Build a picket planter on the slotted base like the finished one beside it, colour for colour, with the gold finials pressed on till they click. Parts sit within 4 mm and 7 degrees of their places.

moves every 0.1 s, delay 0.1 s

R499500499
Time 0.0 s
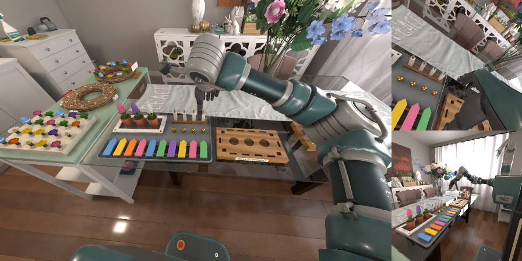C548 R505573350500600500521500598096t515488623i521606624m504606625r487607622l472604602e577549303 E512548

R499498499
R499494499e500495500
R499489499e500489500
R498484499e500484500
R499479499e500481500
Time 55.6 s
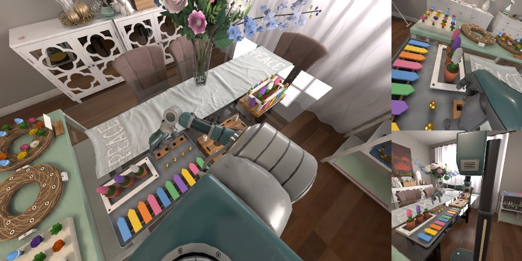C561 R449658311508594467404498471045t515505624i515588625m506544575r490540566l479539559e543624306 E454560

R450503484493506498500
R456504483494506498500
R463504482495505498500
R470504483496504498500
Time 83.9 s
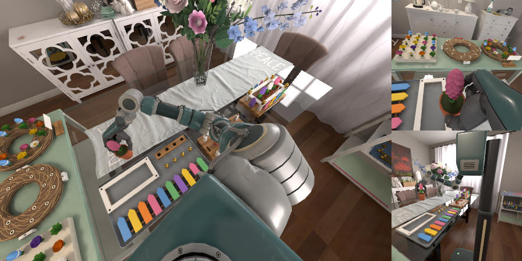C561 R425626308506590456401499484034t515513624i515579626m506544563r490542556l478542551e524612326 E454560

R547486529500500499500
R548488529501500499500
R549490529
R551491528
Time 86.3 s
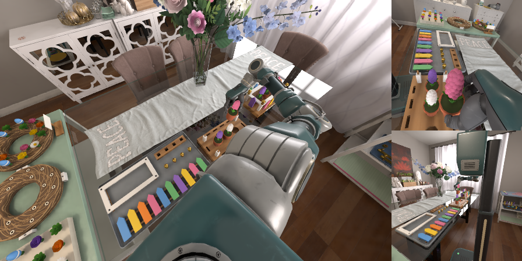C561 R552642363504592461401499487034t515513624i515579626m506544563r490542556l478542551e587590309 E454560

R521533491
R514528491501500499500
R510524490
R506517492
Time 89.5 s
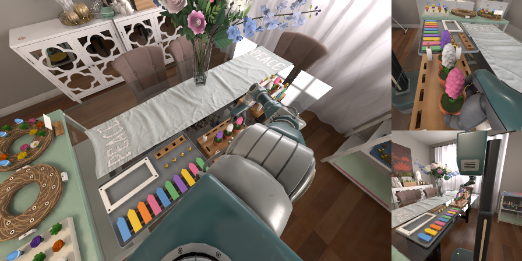C561 R561670360506587451401501488034t516513624i515579626m506545563r490542556l478542551e576598315 E454560

R499500498501500500500t500501500i499501500
R499500498502500500500t501499500i500502500
R499499498502500500500t500499500i500503500
R499499498502500500500t500498500i500503500
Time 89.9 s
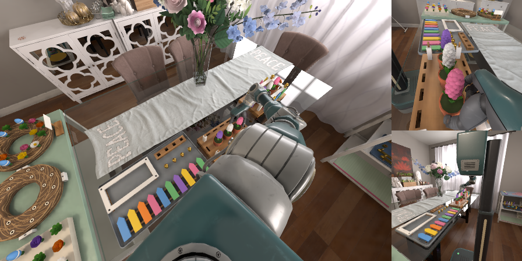C561 R561670359506588453401501488037t517511625i514581626m506545563r490542556l478542551e577598314 E454560

R499498499t500496500i500505500m500499502r500499501l500499501
R499493502t499497500i500503500m500499505r500499504l500500503
R498487506i501502500m500500506l500499504
R495484510501501500500t499500500m500500506r500499507l501497504
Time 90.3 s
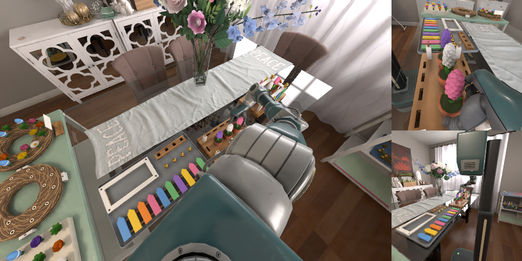C561 R561669361506588454401501488042t516508625i514585626m506544566r490541559l478541553e578597314 E454560

R492485511m500500506l501498504
R489486512501502500500m500499505r500499505l501499504
R489488512501502500500
R492492507
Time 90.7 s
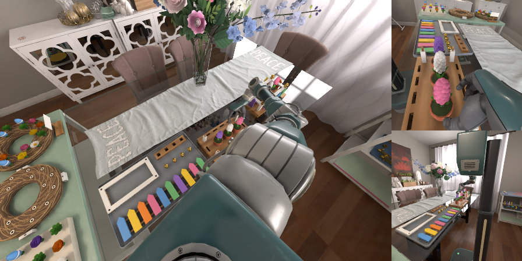C561 R558663366505589455401501490042t515508625i515586626m506544573r490540565l479539558e576595317 E454560

Rl500500501
hold
hold
R500499498
hold
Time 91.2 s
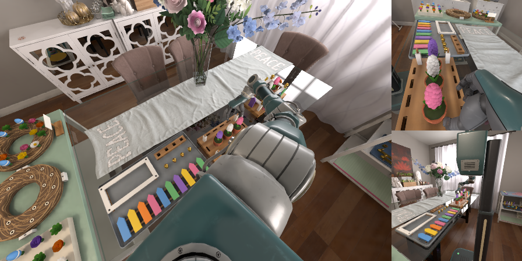C561 R556662367505589455400501490041t515508625i515586626m506544574r490540566l479539559e576595318 E454560

Rt499498500i501503500m500500504
Rt499492500i503510500m499504522
Rt500485500i506513500m498525543
Rt500482499i506517499m499549545
Rt500487498i506511498m500558529
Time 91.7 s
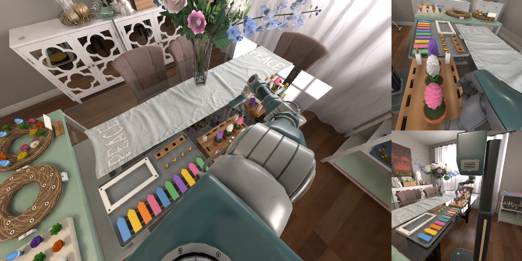C561 R556662367505589455400501490073t515494625i520599626m504564616r490540566l479539559e576595318 E454560

Rm502538509
Rm502520500
hold
hold
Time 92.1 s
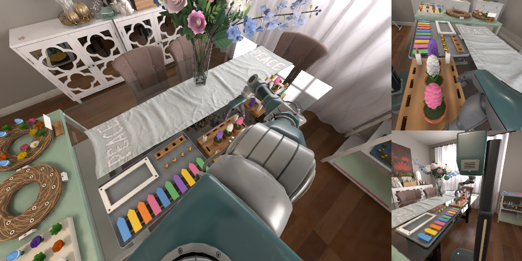C561 R556662367505589455400501490096t515488623i524605624m506604625r490540566l479539559e576595318 E454560

Rm500501500
R497498499500501500500t500508501i500492501m500496500
R488496504501503500500t500514501i500486501m500490500
R476495508502505499500t500516501i500484501m500487500
R462494504503506499500t500513500i500486500m500487500
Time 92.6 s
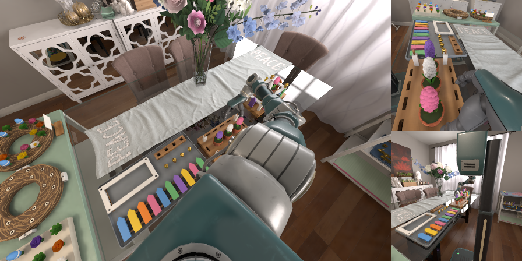C561 R552661370504590456400501494079t515500624i524592625m507597625r490540566l479539559e575596318 E454560

R453494496503507499500t500513500i500486500m500487500
R448494487504508499500t500514500i500487500m500488500e507511482
R447495482504509499500t500514500i500488500m500488500
R447496477504510500500i500495500m500488500
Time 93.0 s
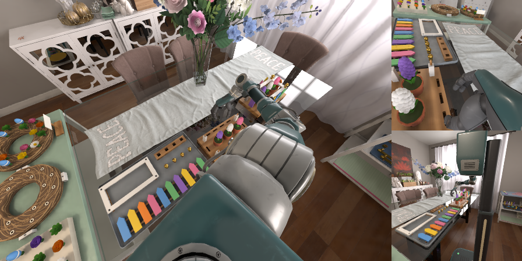C561 R531659366501592460400503505048t515516624i524576625m506582625r490540566l479539559e578600311 E454560

R448496475504510500500t500502500i500496500m500494500
R449497472504509500500t500502500m500495500
R450498471503509499500t501500500i500499500m500499500
R451499470503509499500t501506499i500497499m500497499r500500499l500500499
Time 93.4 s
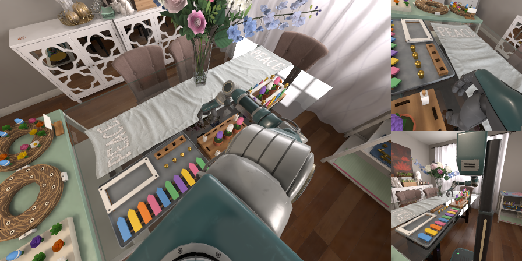C561 R512658358497593465402503517039t515520624i524573625m506575625r490540566l479539559e578605304 E454560

R451499470504509500500t501500500i500500501m500499500r499500500l501500500
R452499468504509500500t500504500i500498500m500498500r500500499l500500499
R452499467504510500500t499498501i500501501r500500501l500500501
R453499466503510499500
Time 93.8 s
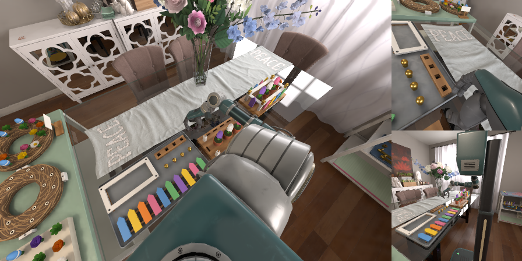C561 R489657344493595471405503532034t515523624i524571625m506572625r490540565l478539559e575612296 E454560

R453500466503509499500i500501500
R454501465504509499500t500499500e476523483
R454502464504509499500e471526478
R455502463504509499500e468526475
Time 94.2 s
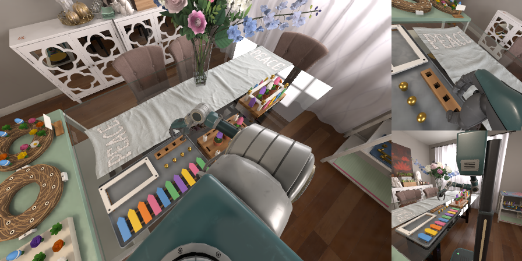C561 R470658330492597476410503544036t515521625i524572625m506572625r490540566l478539560e566622290 E454560

R455502463504509500500e465524473
R456503462504509499500e463522469
R457504462504509499500e461520466
R458504461504509499500e463516467
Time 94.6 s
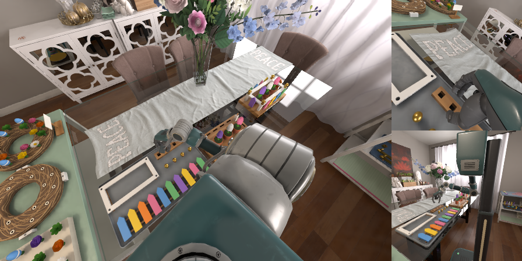C561 R452659315490598482417501555036t515521625i524572625m506572625r490540566l478539560e550631277 E454560

R459505460504509499500e469510479
R461506459504509499500e475506493
R462508458504509499500e476504501
R464509457504509499500e474504503
